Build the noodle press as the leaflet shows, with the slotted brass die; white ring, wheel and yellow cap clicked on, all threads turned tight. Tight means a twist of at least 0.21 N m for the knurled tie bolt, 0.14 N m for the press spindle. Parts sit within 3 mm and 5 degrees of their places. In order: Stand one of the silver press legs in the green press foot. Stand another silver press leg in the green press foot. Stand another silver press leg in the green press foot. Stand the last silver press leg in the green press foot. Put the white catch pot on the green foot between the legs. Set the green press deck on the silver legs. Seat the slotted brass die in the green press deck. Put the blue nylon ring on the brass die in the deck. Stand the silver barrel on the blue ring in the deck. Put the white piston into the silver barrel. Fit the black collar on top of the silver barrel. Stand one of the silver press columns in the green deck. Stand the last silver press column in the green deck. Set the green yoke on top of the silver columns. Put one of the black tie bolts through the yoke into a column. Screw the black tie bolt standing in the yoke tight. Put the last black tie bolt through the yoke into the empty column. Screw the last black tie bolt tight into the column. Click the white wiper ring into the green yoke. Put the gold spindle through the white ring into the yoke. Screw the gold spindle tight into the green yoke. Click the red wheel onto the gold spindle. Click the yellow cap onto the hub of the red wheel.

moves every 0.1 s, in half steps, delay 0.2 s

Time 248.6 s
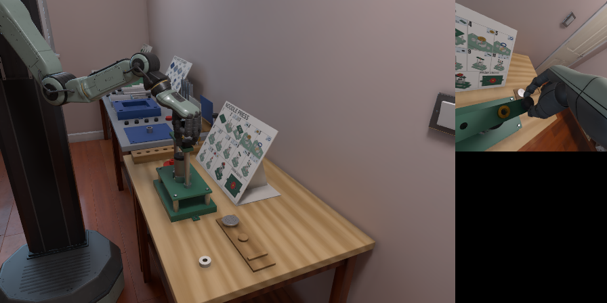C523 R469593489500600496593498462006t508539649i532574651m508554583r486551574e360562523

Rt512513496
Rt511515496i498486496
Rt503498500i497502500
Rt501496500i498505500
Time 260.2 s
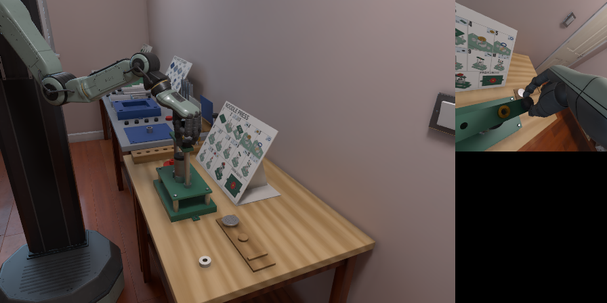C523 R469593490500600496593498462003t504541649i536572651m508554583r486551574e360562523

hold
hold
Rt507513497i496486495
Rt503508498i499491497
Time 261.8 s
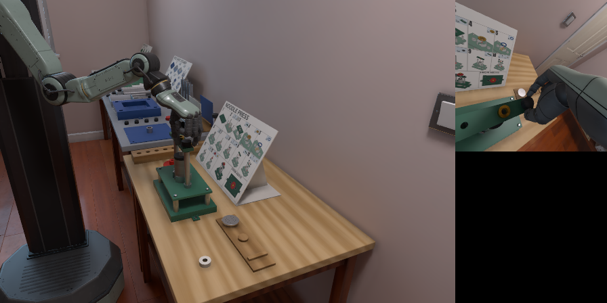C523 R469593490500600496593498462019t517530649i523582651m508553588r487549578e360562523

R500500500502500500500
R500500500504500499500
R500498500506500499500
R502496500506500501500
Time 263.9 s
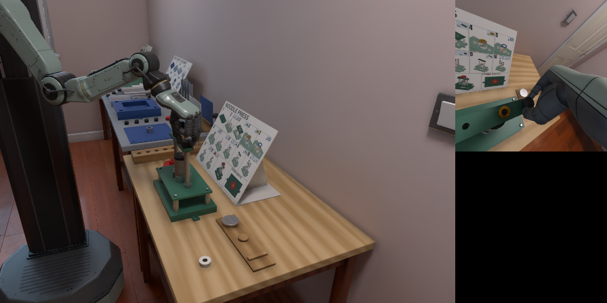C523 R469593490500600500593500462013t519533648i521578650m508552585r487549575e361562522

Rm500500496r500501497
hold
Rm500500497r500501497
hold
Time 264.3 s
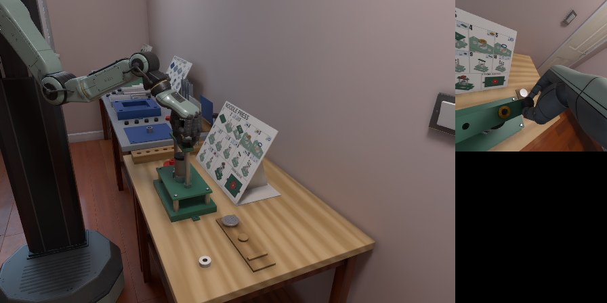C523 R469593490500600500593500462013t519533649i521578650m508552580r487550571e361562522

Rm500501498r500501498
hold
hold
Rm500501499r499501499
hold
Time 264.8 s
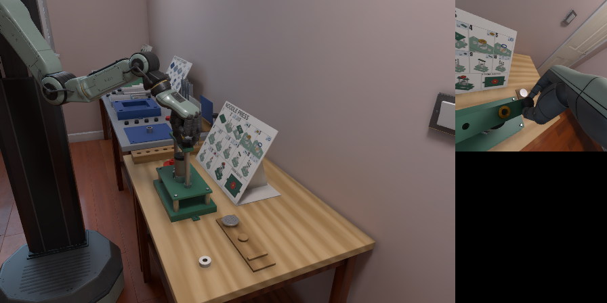C523 R469593490500600500593500462013t519533649i521578650m508554576r486552567e361562522

hold
Rt501509498i501492498m500499502r500499501
Rt500497500i500503500m500499503r501499503
Rt498495500i502505500m500500504r501499503
Rt492498500i507503500m500500503r500499503
Rt486503500i514498500m500500503r500500502
Rt483508500i516492500r500500502
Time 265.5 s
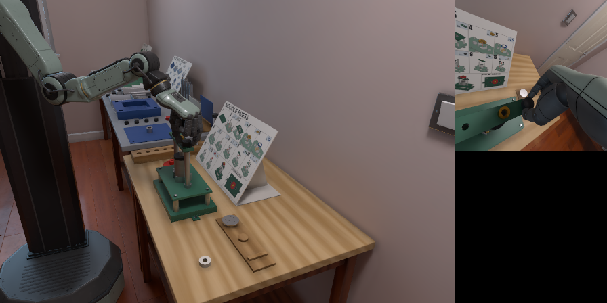C523 R469593490500600500593500462019t516529649i524582650m508553580r487550570e361562521

Rt488510500i511491500m500500502r500500502
Rt498511500i503490499
Rt507513499i495488497r500500501
Rt512514499i492486496m500500501r500500501
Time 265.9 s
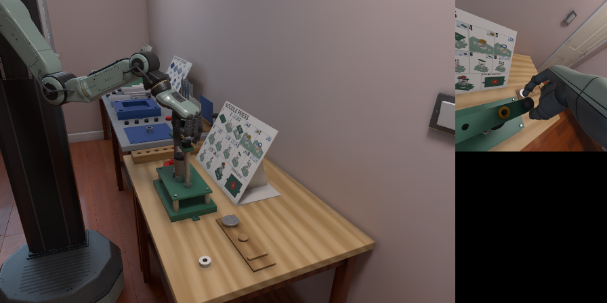C523 R469593490500600500593500462004t500540649i540572650m508553583r486550573e361562521

Rt513508500i493489497
Ri493490497m500500501
Rt513508499i493490496r500500501
Rt514509497i493490495m500500501
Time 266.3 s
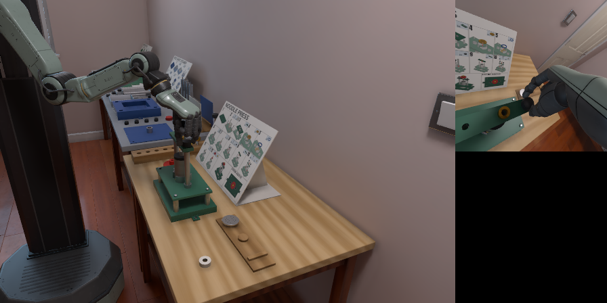C523 R469593490500600500593500462003t504540649i536571650m508553584r486550574e361562521

Rt515511497i493490495
Rt514512496i492489495
Rt514513496i493488496
Rt513515495i494487495
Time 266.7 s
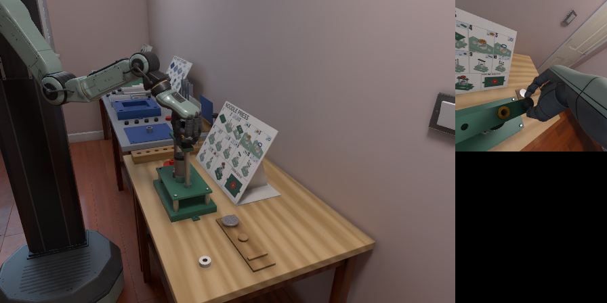C523 R469593490500600500593500462010t511535649i529575650m508553584r486550575e361562521

hold
Rt504500499i497502500
Rt502497499i499505500
Rt501496499i500505500
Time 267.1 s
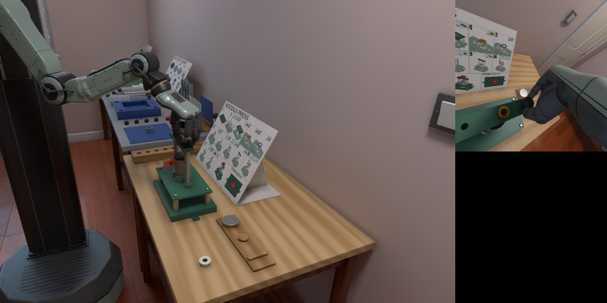C523 R469593490500600500593500462014t518532649i521577649m508553584r486550575e361562521

Rt496498500i505503500
Rt488502500i512499500
Rt483507500i516494500
Rt484510500i514491500
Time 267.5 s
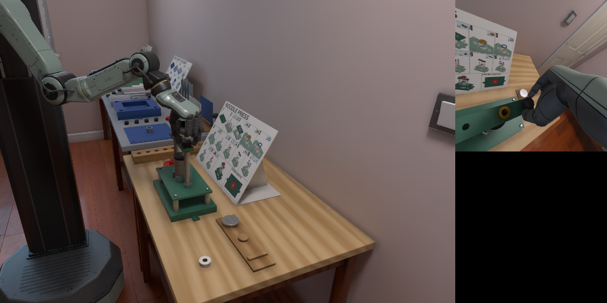C523 R469593490500600500593500462019t514529648i527582650m508553584r486550575e361562522

Rt493510500i506491499
Rt504512500i497489498
Rt511514499i492486496
Rt514509500i493489497
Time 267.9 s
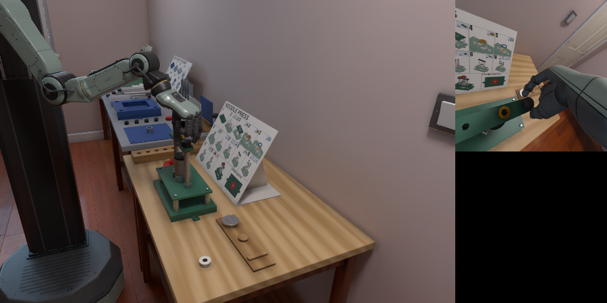C523 R469593490500600500593500462001t501541649i539571649m508553584r486550575e361562522

hold
Rt513508499i493490496
Rt513509498i493490496
Rt514510497i492490495
